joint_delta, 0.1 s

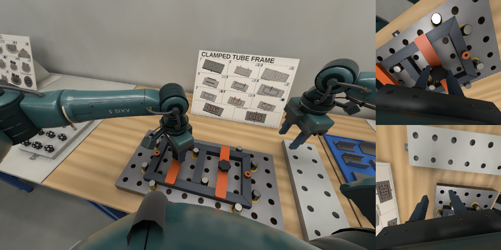R joints 61 88 -59 122 -90 91 131, 340 -387 991, 0 1 -100, -99 12 0, 50. L joints 87 10 -94 99 -93 86 -158, 380 -36 948, 0 0 -100, 93 37 0, 38. Torso joints 419. Base. Head -11 45. Camera 108 -16 1350, 69 -14 -71, -20 -98 0

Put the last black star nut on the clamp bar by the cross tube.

R500499500499500501500500 L497499498497497498493515 B500500500 E499500
